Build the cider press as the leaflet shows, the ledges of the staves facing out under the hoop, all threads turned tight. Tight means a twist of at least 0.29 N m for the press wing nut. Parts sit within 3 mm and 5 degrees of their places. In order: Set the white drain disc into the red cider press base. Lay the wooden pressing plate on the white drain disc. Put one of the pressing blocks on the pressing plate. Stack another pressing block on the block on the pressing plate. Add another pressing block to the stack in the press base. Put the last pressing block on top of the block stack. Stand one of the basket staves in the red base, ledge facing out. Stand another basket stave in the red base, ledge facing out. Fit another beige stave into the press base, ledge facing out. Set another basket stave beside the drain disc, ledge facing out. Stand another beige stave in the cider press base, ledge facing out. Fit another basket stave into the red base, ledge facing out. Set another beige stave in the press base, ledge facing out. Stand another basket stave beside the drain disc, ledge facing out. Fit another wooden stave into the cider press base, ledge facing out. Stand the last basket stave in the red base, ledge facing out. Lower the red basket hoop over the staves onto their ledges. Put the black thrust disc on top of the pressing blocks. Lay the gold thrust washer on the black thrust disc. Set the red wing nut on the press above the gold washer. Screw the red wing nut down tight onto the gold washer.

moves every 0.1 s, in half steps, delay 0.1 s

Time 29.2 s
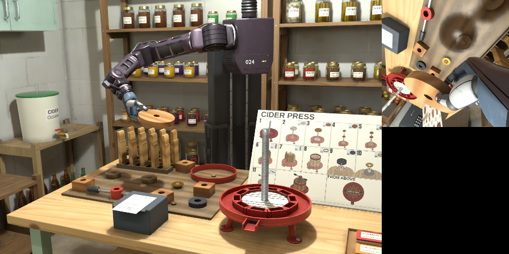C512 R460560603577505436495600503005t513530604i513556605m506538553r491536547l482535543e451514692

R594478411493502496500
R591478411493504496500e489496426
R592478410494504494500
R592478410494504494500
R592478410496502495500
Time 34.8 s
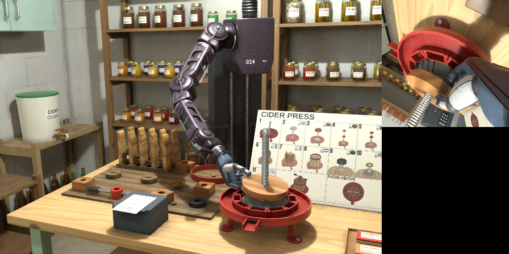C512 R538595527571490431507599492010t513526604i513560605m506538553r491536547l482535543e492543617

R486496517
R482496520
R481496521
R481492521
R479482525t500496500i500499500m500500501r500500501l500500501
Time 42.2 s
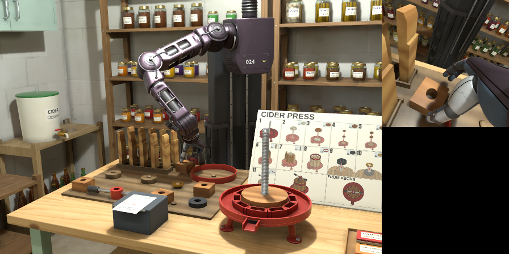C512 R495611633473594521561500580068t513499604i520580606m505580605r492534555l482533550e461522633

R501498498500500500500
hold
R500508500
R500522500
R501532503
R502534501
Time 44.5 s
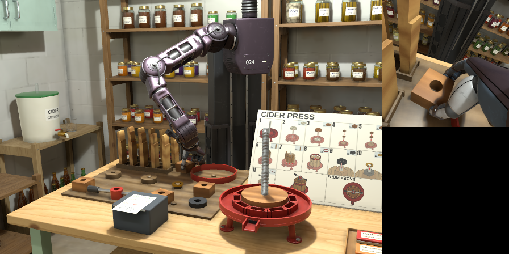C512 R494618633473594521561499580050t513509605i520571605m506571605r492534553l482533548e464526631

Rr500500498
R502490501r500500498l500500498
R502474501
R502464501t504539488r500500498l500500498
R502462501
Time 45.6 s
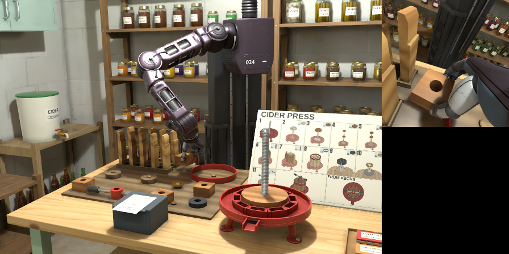C512 R494610633473594521561499580050t513509605i520571605m505571605r492535548l482534544e461522632

hold
R508474484500512500500
R517448463500526500500
R528434435500546500500
R535434418500560500500
R538436405500568500500
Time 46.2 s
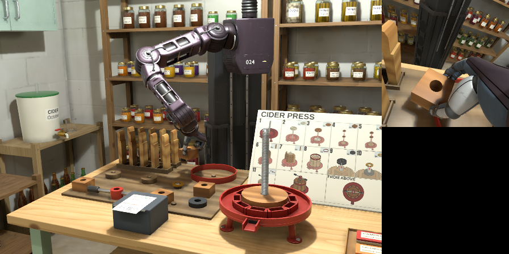C512 R498601624478594526576500564050t513509605i520571605m505571605r492535548l482534544e460518632

R540436402500570500500
R542438403500570500500
R542438403500570500500
R540438406500570500500
R540438406500570500500
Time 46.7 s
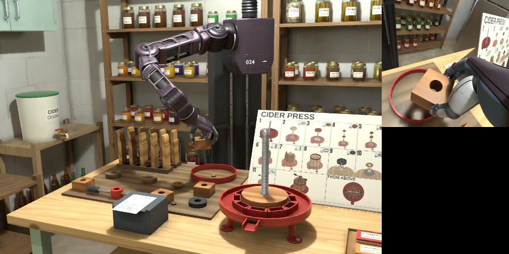C512 R509585600497594534600500510050t513509605i520571605m505571605r492535548l482534544e460514631

R540438406500570500500
R541436405500570500500e504478486
R541438408499570502500e506478483
R542436406499570502500e508484484
R543438409500570500500
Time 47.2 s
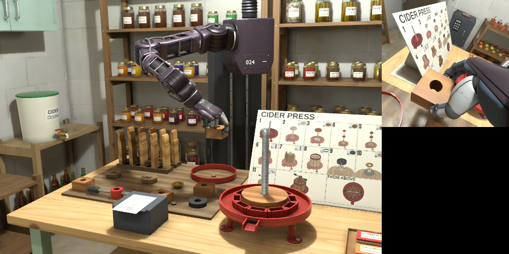C512 R518571578515594532590500457050t513509605i520571605m505571605r492535548l482534544e461509628

R542438410498570499500
R542438410497570501500
R542438410499568502500
R543438409499570502500
R544440407499570502500
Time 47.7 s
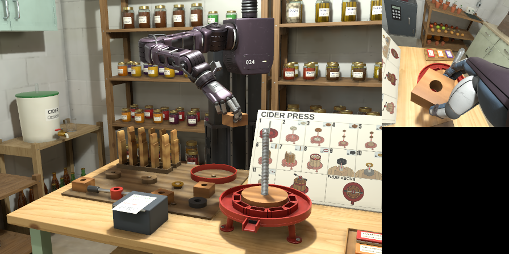C512 R529554553531593517545501410050t513508605i520571605m505571605r492535548l482534544e465507621

R544448407497572501500
R544458407497572501500
R546476408498572503500e584490438
R544490411498568503500e595492438
R536508430498554503500
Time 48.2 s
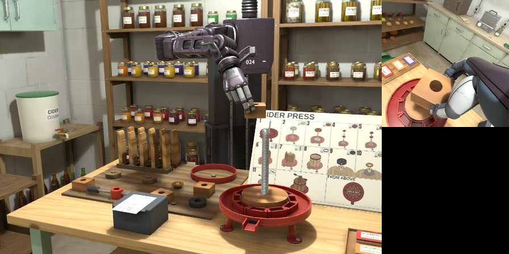C512 R540544529535593496485502401050t513508605i520571605m505571605r492535548l482534544e481504607

R527520451498540503500
R514520475499522502500
R507510490497510501500
R501504498499504502500
hold
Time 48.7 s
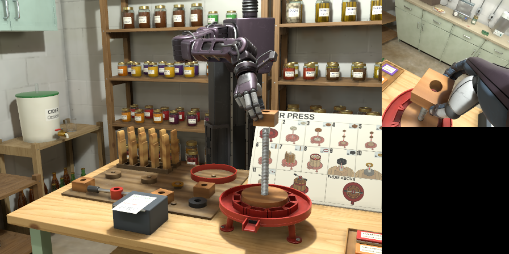C512 R544547519533593487461501408050t513508605i520571605m505571605r492535548l482534544e496505600

R502500504499500502500
R502498504
hold
R501504503
R501516503
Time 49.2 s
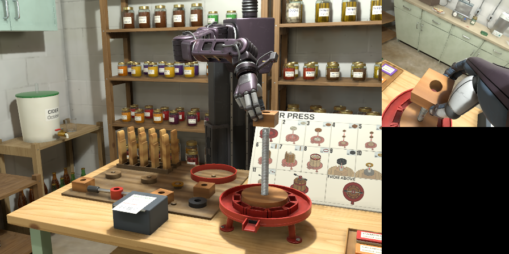C512 R544548519532594487461500408050t513508605i520571605m505571605r492535548l482534544e496506599

R503526502
R503530502
R503532502498500499500
R501538503
R501552503
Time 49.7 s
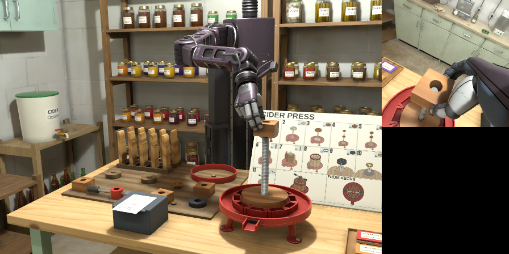C512 R545555518533594487461500408050t513508605i520571605m505571605r492535548l482534544e497509600

R501572503t505539488i498479497m500480495r499501499l500501499
R502586504e515536503
R502592504
R501590503
R502592504
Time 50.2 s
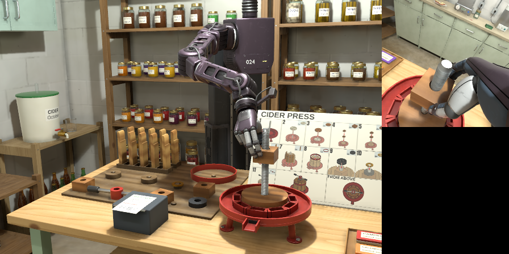C512 R544575518533593487461501408050t514509605i520571605m506571605r491535547l482535543e500517600

R501586503
R501576503
R502558504
R502542504
R501522503
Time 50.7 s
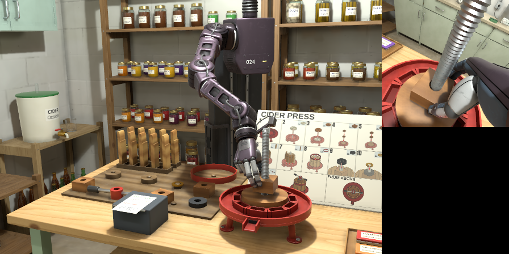C512 R544594518533593487461500408050t515509605i520571605m506571605r491535547l482535543e508528602

hold
R502500501t502539488r500501500
hold
hold
Rt501530493i499484498m499485497
Rt500511499i500495500m500495500
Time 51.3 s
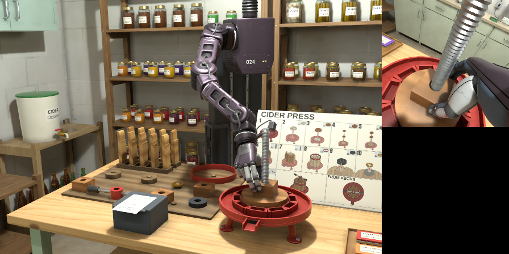C512 R544596518533593486461500408050t514509605i520571605m506571605r491536547l482535543e510530602

Rt500499500i500501500m500501500
Rt501497500i500503500m500503500
Rt501496500i500505500m500505500
Rt500489499i500511500m500511500r500498502l500499503
Rt499492500i500507500m500507500r500499503
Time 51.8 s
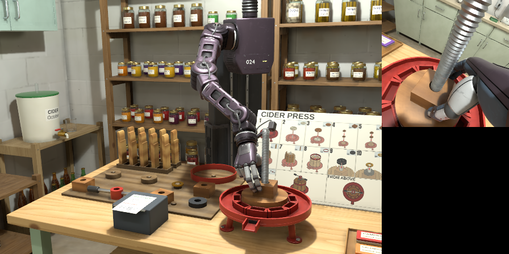C512 R544596518533593486461500408059t515504605i520576605m506575605r491536547l482535543e510529602

Rt498497500i500501500m500502500r500498505l501498505
R498496503m500498500l500500503
R483484511t499503500r500500502l500500503
R466468519r500500502e440476504
R452458526
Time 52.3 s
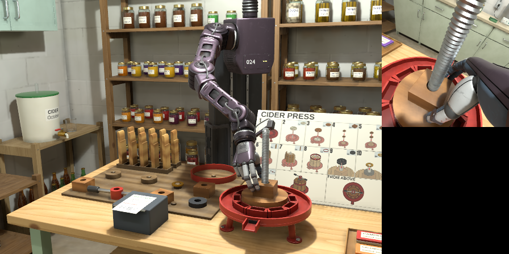C512 R542594519533594486461500408067t513499604i520579605m506579605r491534552l481534548e508529602

R445458533t500499500i500501500m500501500r500499502
R444478552r500500502l501500501
R446500572
R445524591502500501500
R445534598l500499501
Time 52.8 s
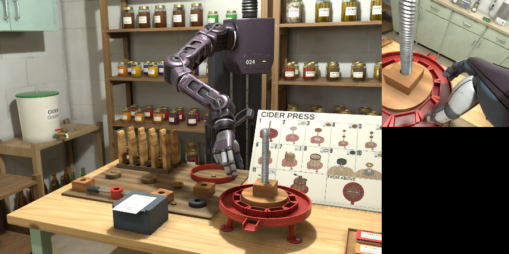C512 R529589531533593486461500408069t513499604i520580606m506580605r491534555l482534550e487524608

R445542603e428500558
R446542605e433494559
R446542605500502500500e440494559
R448542602e448496557
R446544601e455496554
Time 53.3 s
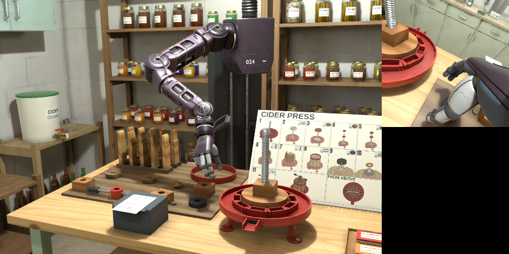C512 R514599556532594485460499409069t513499604i520580606m506580605r491534555l482533550e469524623

R452544593502500501500e464496548
R464544570e478502533
R477542547e491506518
R490526522e497506508
R497510508
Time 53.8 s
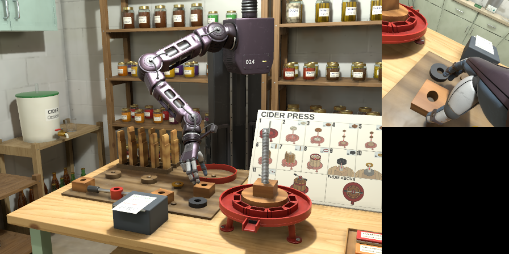C512 R505610574531594486459500409069t513499604i520580606m506580605r491534555l482533550e462524633

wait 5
R503500499
hold
hold
hold
R500512500
R498528499
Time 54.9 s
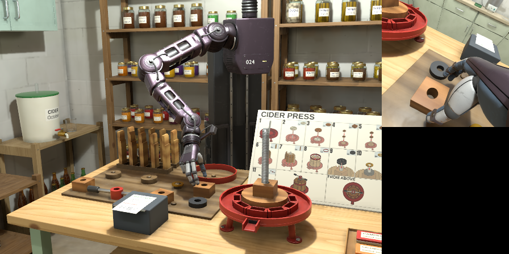C512 R504611574531594486459500409069t513499604i520580606m506580605r491534555l482533550e462524633

R500536500
R503530499
R502520501
hold
R502500501
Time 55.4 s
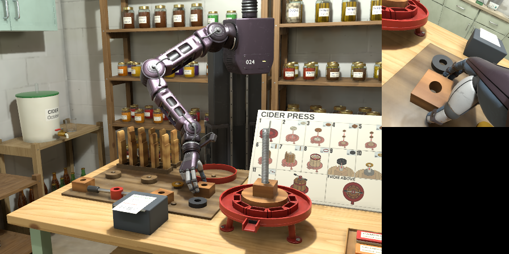C512 R504617574531594486460500409069t513499604i520580606m506580605r491534555l482533550e464529633

Rt500505500i500496500m500495500
hold
Rt500505500i500496500m500495500
Rt500505500i500496500m500495500
Rt500505500i500496500m500495500
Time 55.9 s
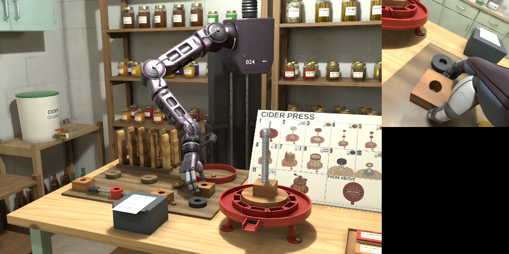C512 R504618574531594486459500409060t513503604i520576605m506575605r491534555l482533550e464529633

Rt500505500i500496500m500495500
Rt500499500i500496500m499500500
Rt500499500i500496500
Rt500508500i500497500m500496500l501500499
Rt501525497i499491499m500489498r500500498l501500498
Rt503539491i499484498m500482496
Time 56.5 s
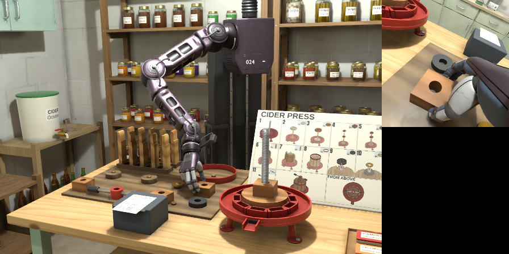C512 R504618574531594486459500409054t513505604i520571605m505572605r491534555l482533550e464529633

Rt503540489i499481497m500481495r500500497l501500498
Rt504540488i499479497m499479494l501500498
Rr500500498
R502496501r500500498l500500498
R502482501r500500498l500500498
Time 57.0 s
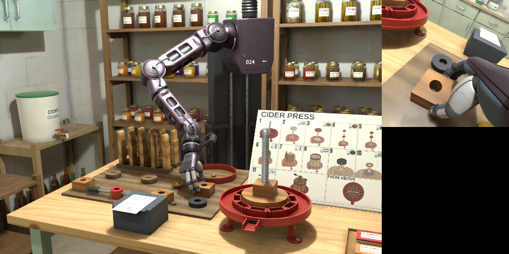C512 R504618574531594486459500409050t513509605i520571605m505571605r492534552l483533547e464529633

R502468501
R500460500r500500498l500500498
R500464500
R502478501
Rr500501498l500501499
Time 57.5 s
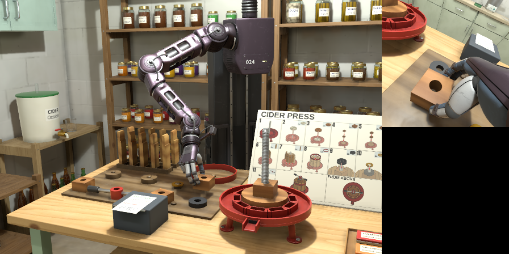C512 R504611574531594486459500409050t513509605i520571605m505571605r492534549l482533544e462525633

hold
hold
R510474488
R519448474
R533422457
R542410446
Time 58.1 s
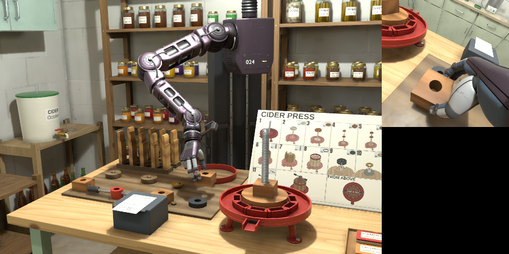C512 R506606572531594486459500409050t513509605i520571605m505571605r492534548l482534543e461522633

R549400436
R550400435e516474465
R549402436e520476463
R546402437498498499500e522476462
R549400436
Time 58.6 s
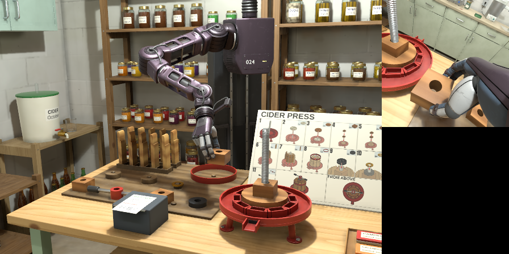C512 R517582557531594486459500409050t513509605i520571605m505571605r492534548l482534543e464516625

R549400436
R549400436
R549402436
R550406435
R553412430
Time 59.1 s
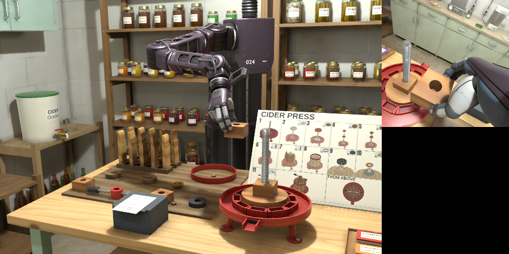C512 R527560542532594486460500408050t513509605i520571605m505571605r492534548l482534543e473511614

R560434422
R562462419e588484445
R553494434498500499500
R533514457
R515520481
